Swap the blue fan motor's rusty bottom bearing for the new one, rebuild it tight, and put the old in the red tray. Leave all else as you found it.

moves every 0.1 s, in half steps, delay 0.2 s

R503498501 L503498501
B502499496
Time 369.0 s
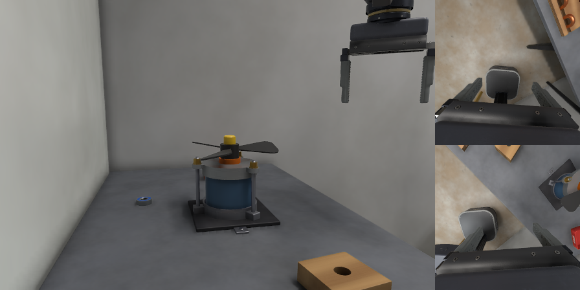C509 R571504390500600500412500547110e626412434 L647500321500600500412500547110e717417348

B508496487
B516493474
B523489462
B530486450
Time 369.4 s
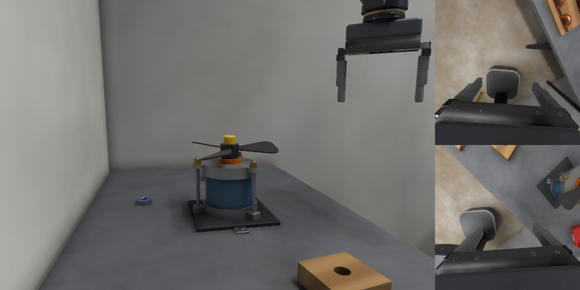C509 R567503393500600500413500550110e624412435 L641499322500600500413500550110e711417346

B535483442
B538480435
B541478429
B544477425
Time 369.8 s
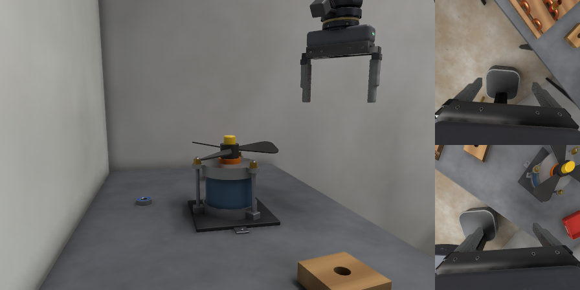C509 R552503408500600500423500564110e615412440 L612500325500600500423500564110e685417337

B544477424
B542478427
L505498502 B541479430
B537481437
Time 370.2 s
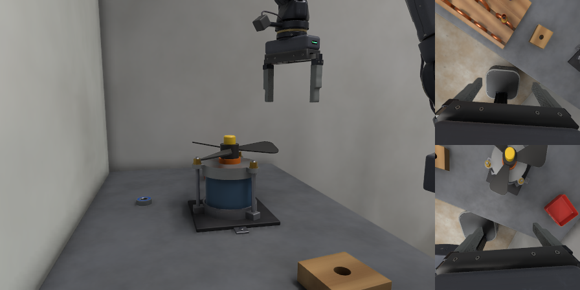C509 R536504432500600500440500580110e605412449 L575500338501600500440500580110e650417332

B532484446
B526488456
B519491467
B512494480
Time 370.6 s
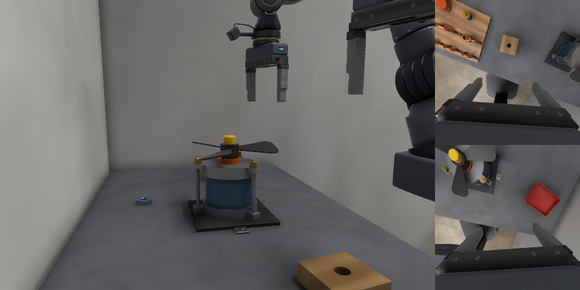C509 R527504452500600500454500589110e599412457 L551500352501600500454500589110e624417334

hold
hold
hold
hold
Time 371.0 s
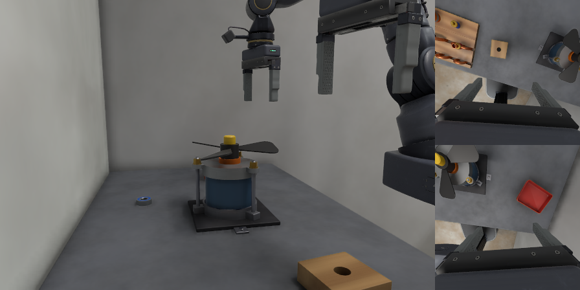C509 R526503456500600500458500591110e598412459 L546500356500600500458500591110e618417335

hold
hold
hold
R502498495500500500460 L502500499501502502460
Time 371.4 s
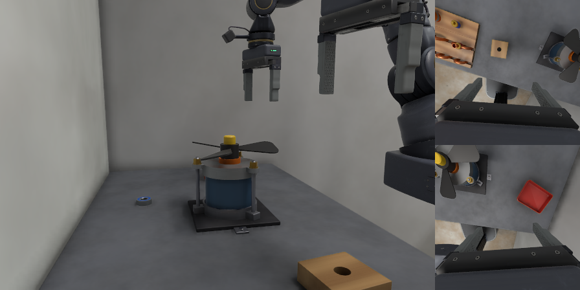C509 R526504456500600500457500591110e597412458 L546500356500600500457500591110e618417335

R492498473500504500460 L502506499502510510460
R481498447500506500460 L499514498503520521460
R472498423501508502500 L498522496503528531500
R465498406501512502460 L497526499506534537500
R462498401500512500460 L497526499506538537460
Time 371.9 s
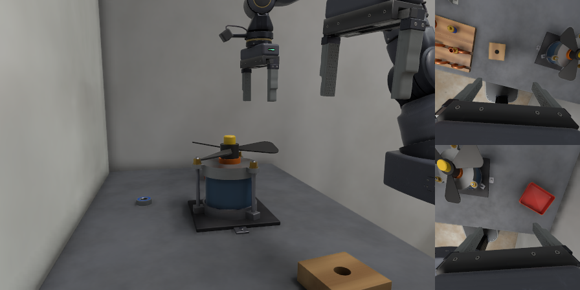C509 R523504449500600500460500592096e593412456 L545502356490599502468495594104e623415332

R461498399500512500472 L498526501506538539473
R462498401498512501500 L498526501506538539500
R463498403498512501500 L498524501506538539500
R463498403498512501500 L499524503506538539500
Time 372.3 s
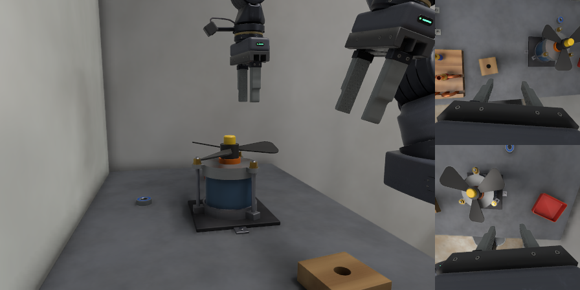C509 R514503427500600501469500595046e582414447 L545508356464592513498486599056e629414325

R466500414501510502500 L499524503506536539500
R476508436501508502500 L502524504505538540500
R486516460498506501500 L502524504505538540500
R494522483498504501500 L502522505506536537500
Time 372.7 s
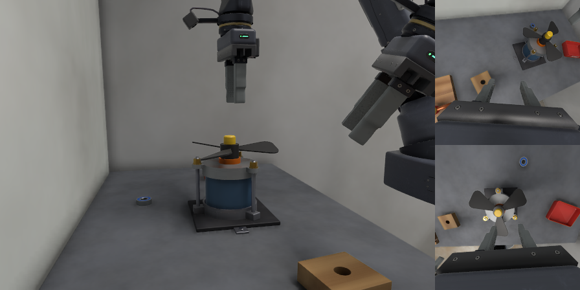C509 R506504407500600501477499597046e573418437 L544514356445578529531486594056e630418312

R500522496500504500500 L502520504507534534500
R503514501 L503514503506526528500
L503510501505518520500
L503508503502514514500
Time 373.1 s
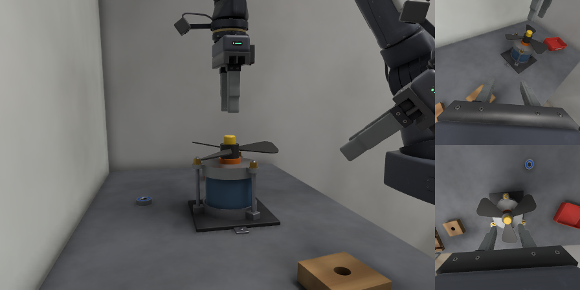C509 R505509404500600500481500598046e570419435 L544519357437561548557495582056e627432291

L503506501501510513500
L503502501501506506500
hold
hold
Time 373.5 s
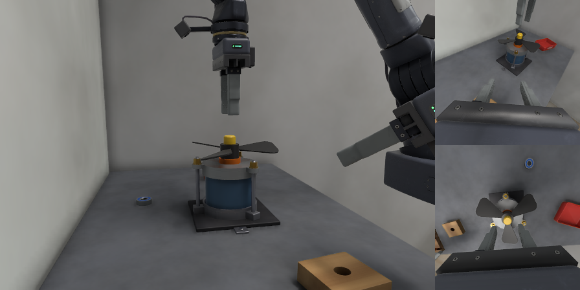C509 R505509404500600500481500598046e570419435 L545521358435553555565500576056e626440283

hold
L502500499
hold
R503498501
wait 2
R503516501
R503534501
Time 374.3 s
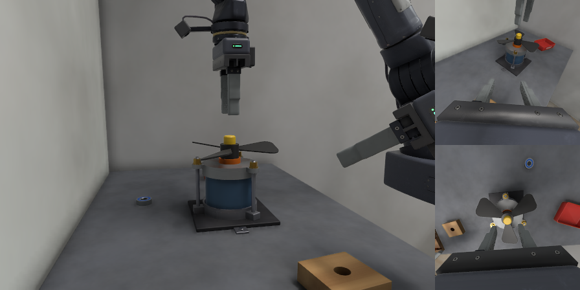C509 R505509404500600500481500598046e570419435 L544521358436553555565500576056e626441283

R503542501
R503540501
R502530499
R502520499
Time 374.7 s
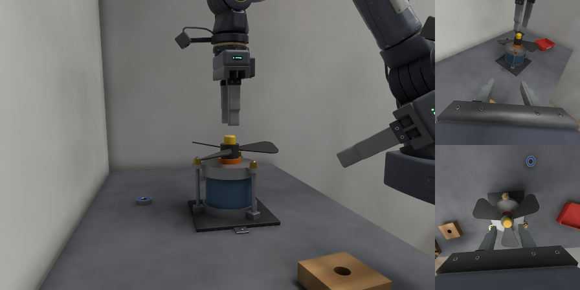C509 R505516404500600500481500598046e568421434 L544521358436553555565500576056e626441283

R503516501
R503514501
R501508502
hold
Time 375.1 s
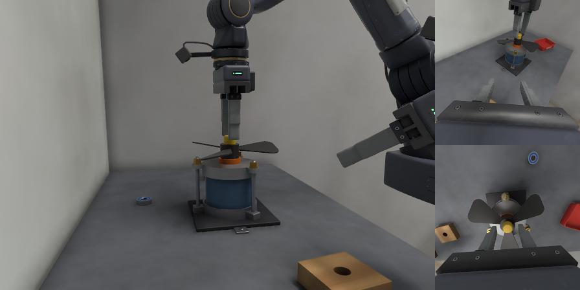C509 R505521404500600500481500598046e566422433 L544521358436553555565500576056e626441283

hold
hold
R502498499498500501460
R502498499498500501460
R503498501500500500460
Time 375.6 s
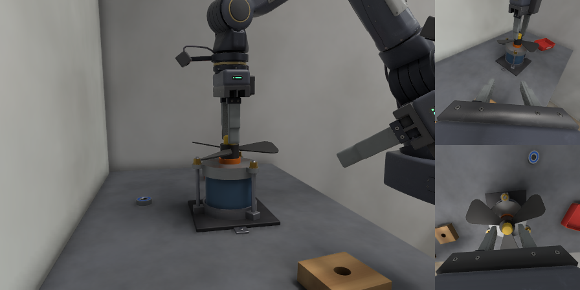C509 R505522404500600500481500598046e566422433 L544521358436553555565500576056e626441283

hold
R501498502501500502460
hold
R500498500500500500500
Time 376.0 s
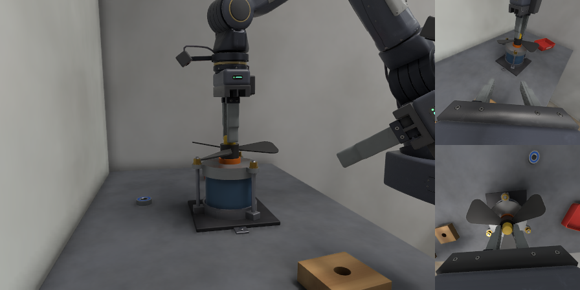C509 R505522404500600500481500598022e566422433 L544521358436553555565500576056e626441283

hold
hold
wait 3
R503492501
R503486501
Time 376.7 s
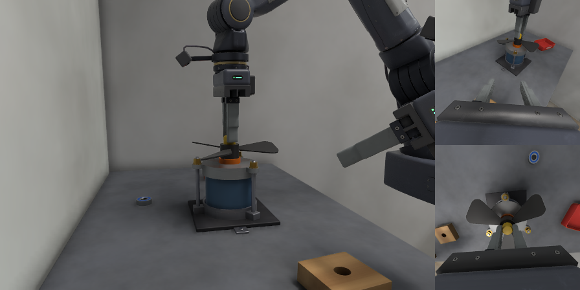C509 R505522404500600500481500598022e566422433 L544521358436553555565500576056e626441283

R503482501
R502484499
R502490499
hold
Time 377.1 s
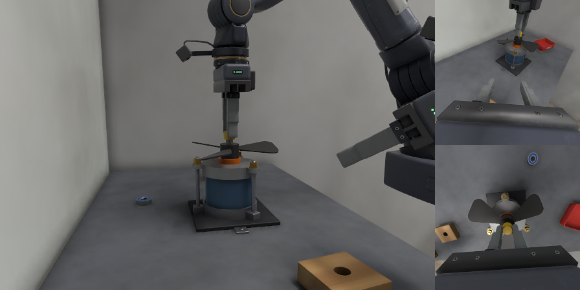C509 R505519404500600500481500598022e567421433 L544521358436553555565500576056e626441283

R503498501
hold
R503496501
R504480509
R510464522
R521472552
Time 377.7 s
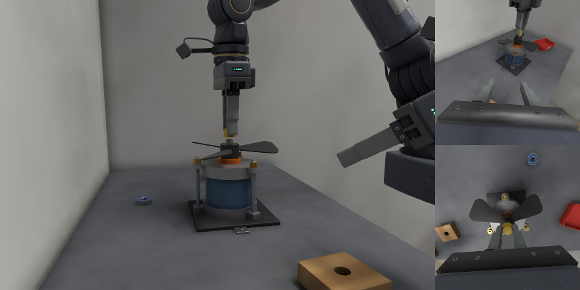C509 R505518404500600500481500598022e568421434 L544521358436553555565500576056e626441283

R532490580
R536498596
R537500593
R539500597
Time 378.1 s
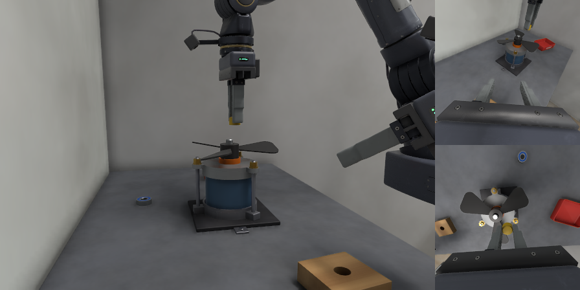C509 R510513417500600500480500598022e576417443 L544521358436553555565500576056e627441283

R538498595
R537500597
R536506591
R533526584
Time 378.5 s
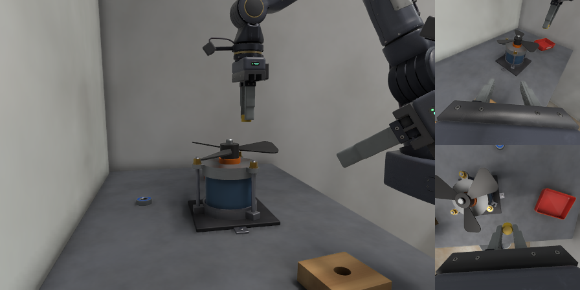C509 R518513438500600500481500598022e585414452 L544521358436553555565500576056e626441283

R529550575
R519576548
R510592522
R503598507
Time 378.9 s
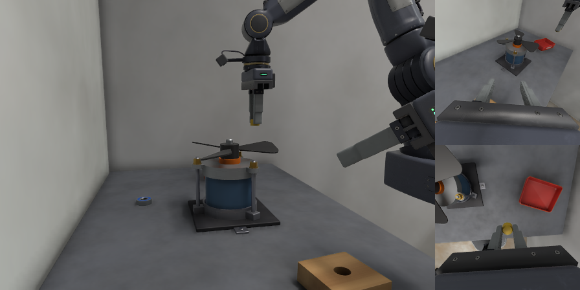C509 R524522456500600500481500598022e584415455 L544521358436553555565500576056e626441283

R503596503
R503592501
R502582499
R502558499
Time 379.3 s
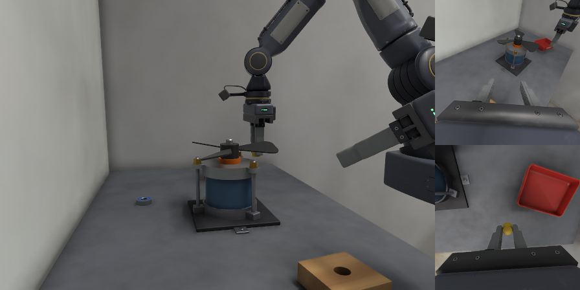C509 R525543457500600500481500598022e569423453 L544521358436553555565500576056e626441283

R504538498
R502522499
R502514499
R502506499
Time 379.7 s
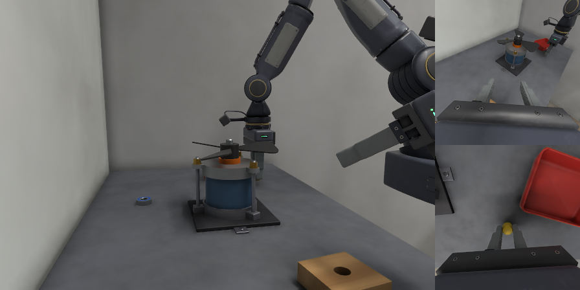C509 R525556457500600500481500598022e562428453 L544521358436553555565500576056e626441283

hold
hold
R502498499500500500528
hold
hold
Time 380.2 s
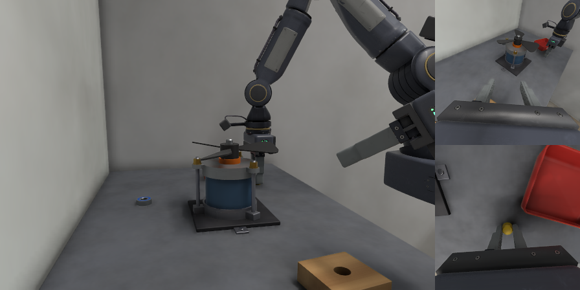C509 R525557457500600500481500598022e561429453 L544521358436553555565500576056e626441283

hold
hold
hold
hold
hold
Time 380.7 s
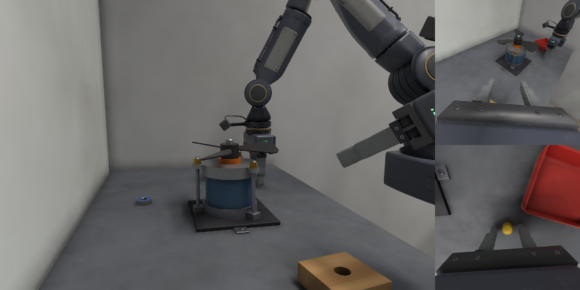C509 R525557457500600500481500598050e561429453 L544521358436553555565500576056e626441283

R501470502
R501438502
R502414499
R504400498
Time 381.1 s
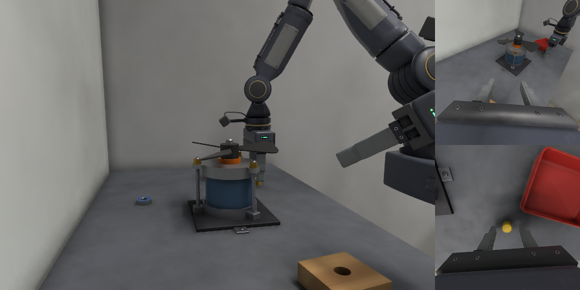C509 R525551457500600500481500598050e566425453 L544521358436553555565500576056e626441283

R502390499
R500392496
R493400479
R486412458
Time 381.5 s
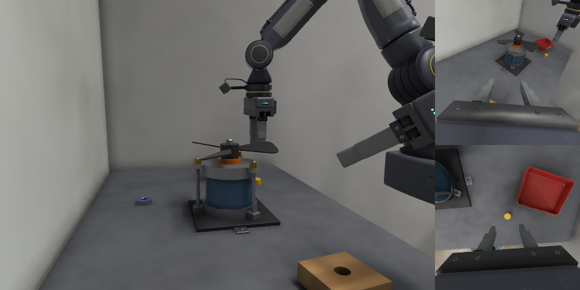C509 R525528457500600500481500598050e582416455 L544521358436553555565500576056e626441283

R475438430
R469468411
R463488398
R464498400
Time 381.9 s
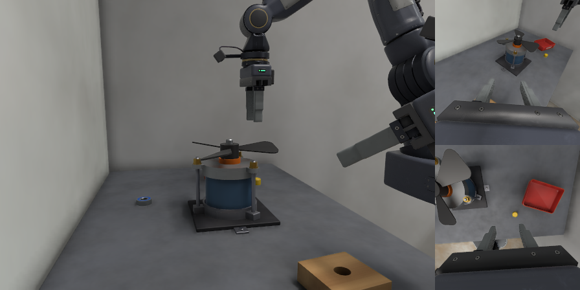C509 R519514443500600500481500598050e585414453 L544521358436553555565500576056e626441283

R464500400
R466498399
R466498405
R468500409
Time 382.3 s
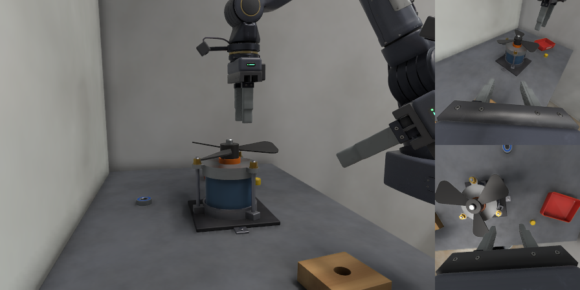C509 R511514421500600500481500598050e576417443 L544521358436553555565500576056e626441283

R477502434
R485506452
R494514476
R499520492
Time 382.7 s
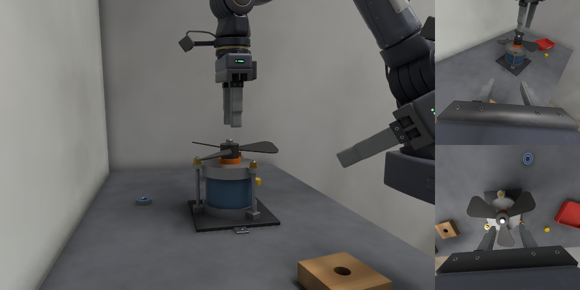C509 R506515405500600500481500598050e569420435 L544521358436553555565500576056e626441283

R500514500
hold
hold
hold
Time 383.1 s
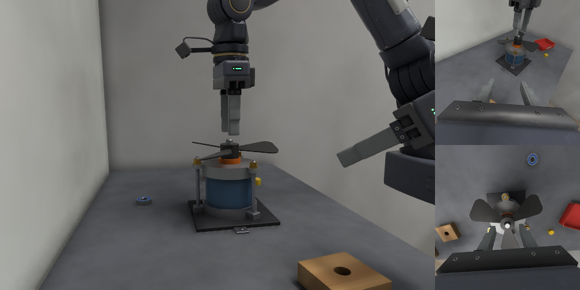C509 R505518404500600500481500598050e567421433 L544521358436553555565500576056e626441283

R503508501
R503518501
R501520502
R501516502
R503514501
